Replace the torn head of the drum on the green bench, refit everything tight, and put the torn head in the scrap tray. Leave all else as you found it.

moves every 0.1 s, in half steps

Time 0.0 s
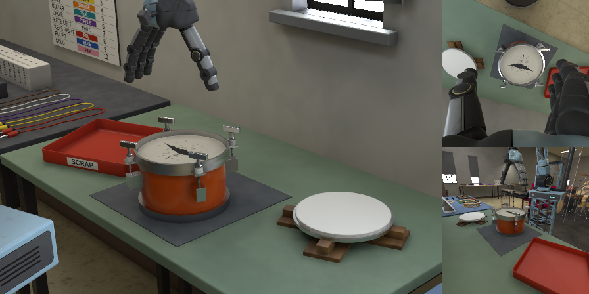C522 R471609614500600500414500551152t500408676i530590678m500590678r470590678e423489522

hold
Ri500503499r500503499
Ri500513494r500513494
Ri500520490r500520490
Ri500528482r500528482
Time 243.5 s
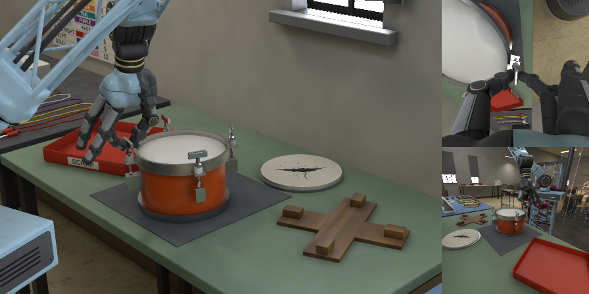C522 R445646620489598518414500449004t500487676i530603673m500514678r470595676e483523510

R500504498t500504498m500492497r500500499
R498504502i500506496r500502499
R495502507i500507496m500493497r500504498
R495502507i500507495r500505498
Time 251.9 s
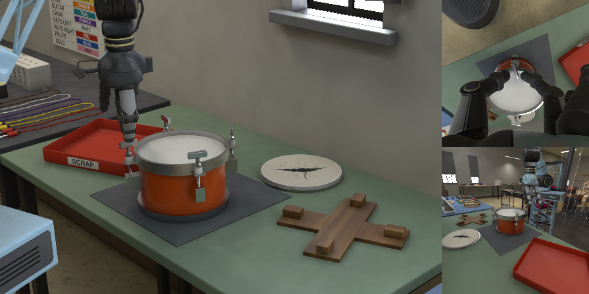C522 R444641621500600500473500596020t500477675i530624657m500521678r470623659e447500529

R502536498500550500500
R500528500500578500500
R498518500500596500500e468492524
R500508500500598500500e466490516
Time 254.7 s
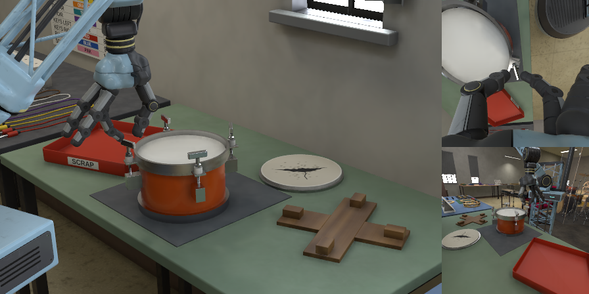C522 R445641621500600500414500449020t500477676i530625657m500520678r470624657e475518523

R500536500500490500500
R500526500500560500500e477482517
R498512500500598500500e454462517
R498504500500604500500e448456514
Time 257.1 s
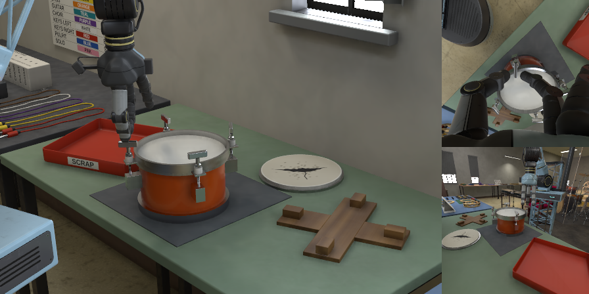C522 R444639621500600500497500600020t500477676i530625657m500520678r470624657e441497531

R502500500500396500500e546518487
R500502500498396500500
R500500500500394500500
R500500500500394500500e558528485
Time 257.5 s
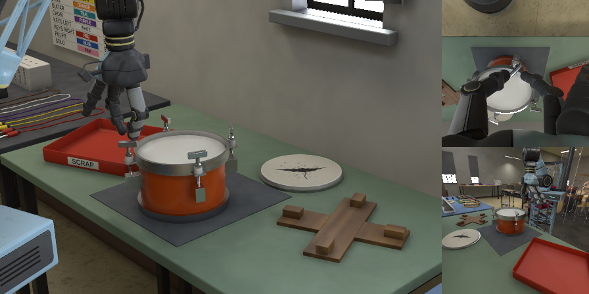C522 R444639621500600500431500572020t500477676i530625657m500521678r470624657e450501528

R500500500500394500500
R500500500500394500500
R500500502500394500500e563540486
R500500500498394500500
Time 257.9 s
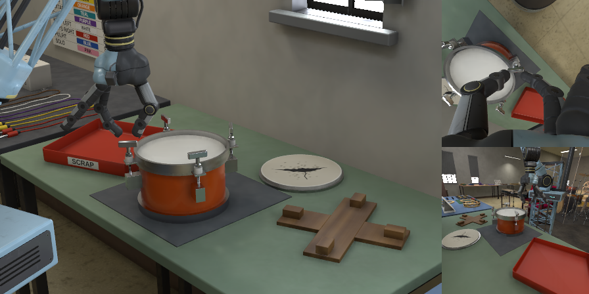C522 R444639621500600500400500507020t500477676i530625657m500521678r470624657e462508524

R502502500498394500500
R500502500500396500500e563550488
R498504500500396500500
R500516500500396500500
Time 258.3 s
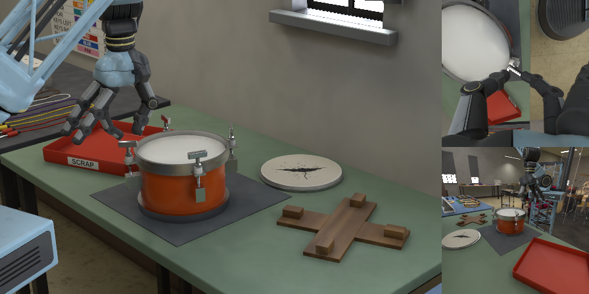C522 R445640621500600500422500438020t500477676i530625657m500521678r470624657e475518522

R500528500500400500500
R500526500500432500500e543548504
R500512500500470500500
hold
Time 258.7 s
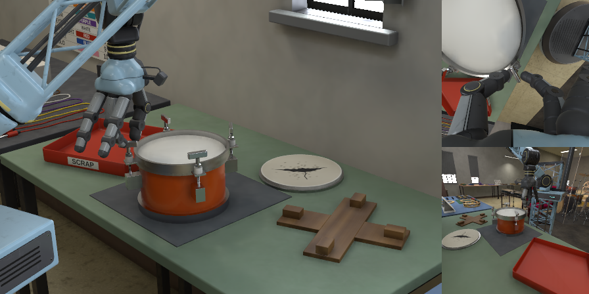C522 R445644621500600500452500412020t500477676i530625657m500521678r470624657e484527522

hold
hold
R500510500500538500500
R500520500500574500500
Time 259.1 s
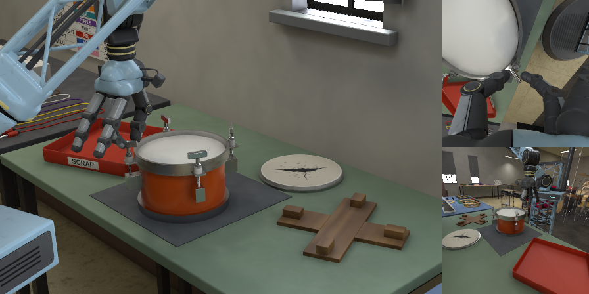C522 R445645621500600500439500421020t500477676i530625657m500521678r470624657e482526523

R500516500500598500500e454456517
R500506500500602500500e452456513
R500500498500604500500
R498500498500602500500
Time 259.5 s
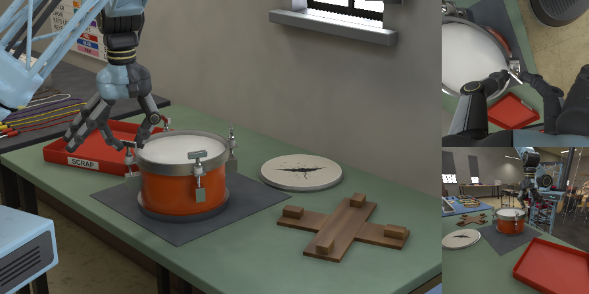C522 R445647621500600500404500471021t500477676i530625657m500521678r470624657e472517526

R500498500500602500500
R500498500502604500500e445462512
R500498500502604500500
R500500500500606500500m500499500
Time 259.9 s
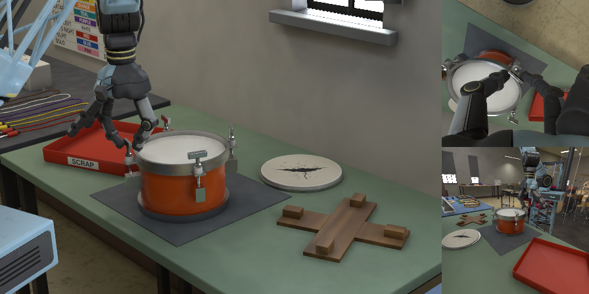C522 R445647621500600500413500549022t500477676i530625657m500522678r470624657e461509529

R500500500500608500500
R500500500500608500500m500498500
R500498500500608500500e448476514
R500498500500606500500
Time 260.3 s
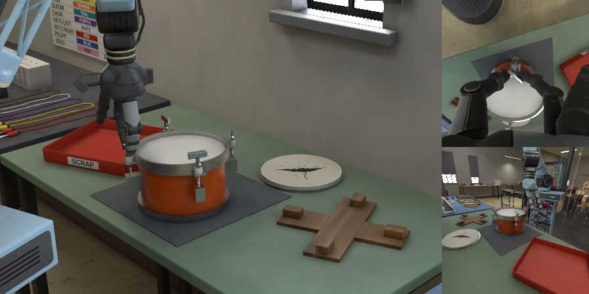C522 R444647621500600500462500592021t500477676i530625657m500522678r470624657e449502533

R502500500500604500500
R500500498500602500500
R500500500500602500500e460484514
R500500500500604500500m500498499
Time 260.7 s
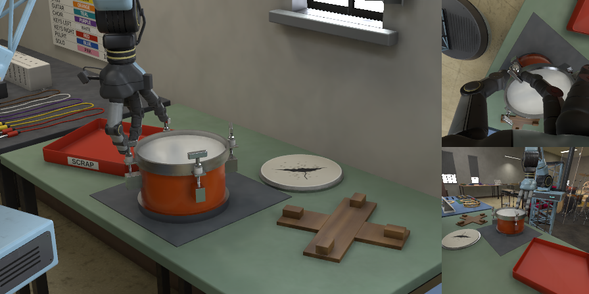C522 R444647621500600500541500591021t500477676i530625657m500521678r470624657e440499536

R500500500500604500500
R500492500
R500482500500486500500
R502472498500426500500e519498472
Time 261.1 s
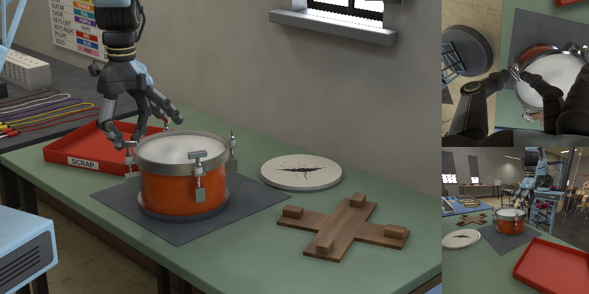C522 R444644621499600500561501580020t500477676i530625657m500520678r470624657e435497537

R502470498500402500500e529500468
R500470500500400500500m500501500e529502470
R500480502500400500500e534506477
R500492500500400500500e541512482
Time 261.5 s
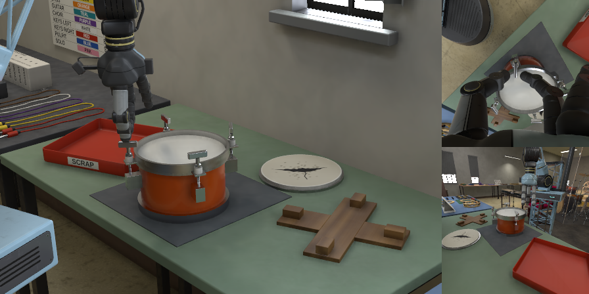C522 R444640621500600500504500600020t500477676i530625657m500520678r470624657e440498531

R500500500500398500500e548518485
R500502500500394500500
R500500500500394500500
R500500500498394500500
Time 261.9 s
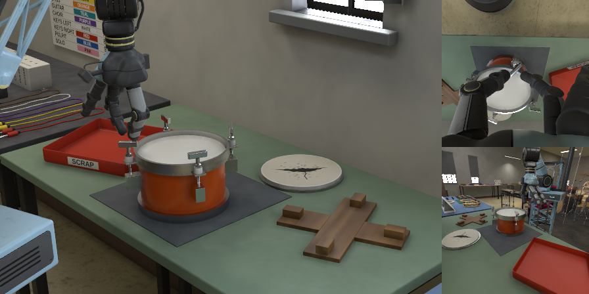C522 R445640621500600500437500577020t500477676i530625657m500521678r470624657e450501528

R500500500498394500500e560532485
R500500500500392500500
R502502500500394500500
R500500500500394500500e565542488
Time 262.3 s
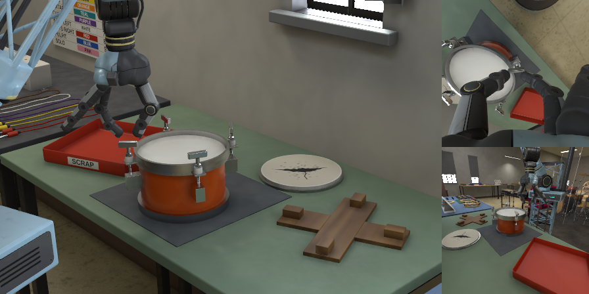C522 R445640621500600500400500505020t500477676i530625657m500521678r470624657e462508525

R500502502500394500500
R500500500500396500500
R500504498500398500500e562552493
R498518500500396500500
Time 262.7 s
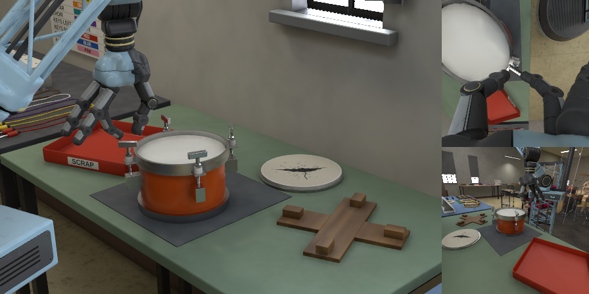C522 R444640621500600500422500437020t500477676i530625657m500521678r470624657e474517522

R502532500500408500500
R502536500500472500500
R498528500500544500500e485492517
R496516501500590500500e459464518
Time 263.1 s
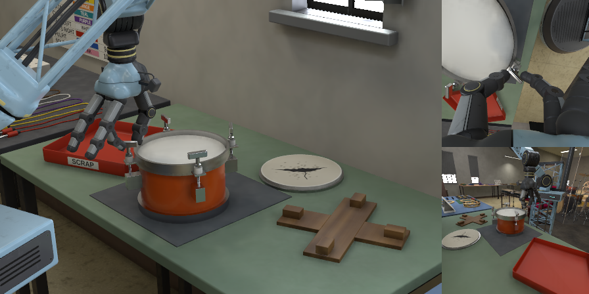C522 R444646621500600500427500432021t500477676i530625657m500521678r470624657e480523524

R498506500500602500500e448454514
R500500498500604500500
R500500498500604500500
R500498500500604500500e443458513
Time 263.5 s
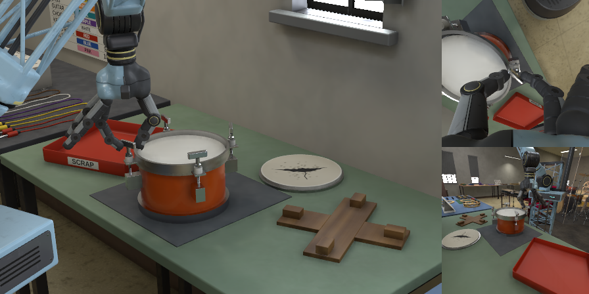C522 R445647621500600500401500488021t500477676i530625657m500521678r470624657e469514527

R500498500500604500500t500501500
R500500500500604500500
R500500500500606500500m500499500
R500498500500608500500e446470514
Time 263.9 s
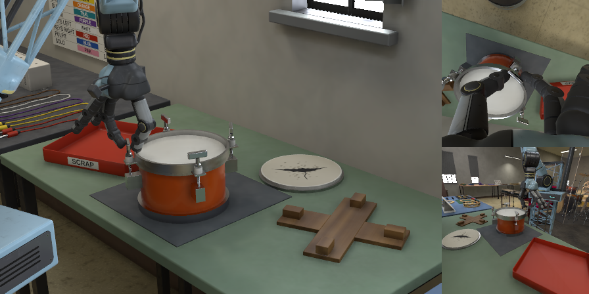C522 R444647621500600500424500565021t500477676i530625657m500521678r470624657e457506530

R500498500500608500500m500499501
R500500500500608500500
R500500500500606500500
R500500500502604500500
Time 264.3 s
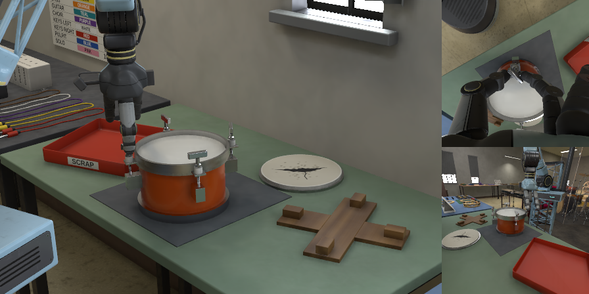C522 R444647621500600500489500599020t500477676i530625657m500521679r470624657e446501534

R500500500500602500500e458484514
R500498500500602500500m500499499
R500500500500604500500
R500498498500604500500
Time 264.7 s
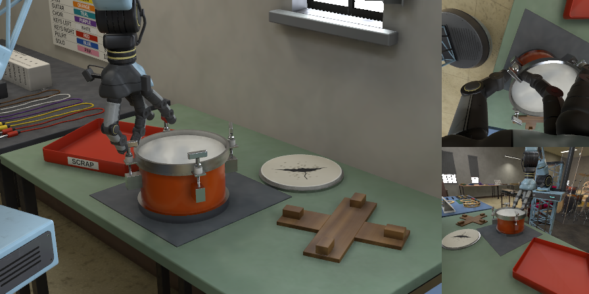C522 R445647621500600500549500587020t500477676i530625657m500521678r470624657e437498537

R500494498m500499499
R500482500500486498500m500498499e502496487
R500472500500426498500
R500468500500402500500
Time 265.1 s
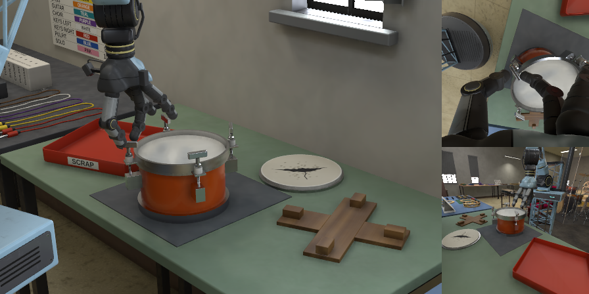C522 R444644621500600500554500584019t500477676i530625657m500520678r470624657e436497535

R500472500500400500500m500500501
R502482500500400500500
R502492500500400500500m500501500e545514481
R500498500498398500500
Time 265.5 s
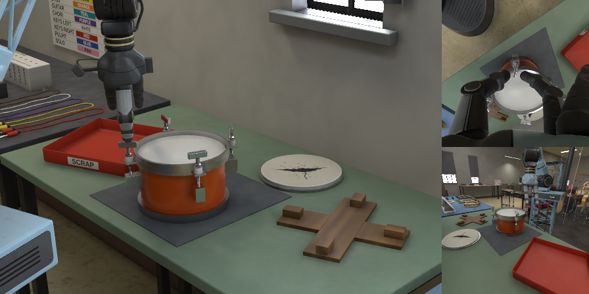C522 R444640621500600500487500599019t500477676i530625657m500520678r470624657e442498530

R500500500498396500500
R500500500500394500500
R500502500500392500500e560528485
R502500500498392500500
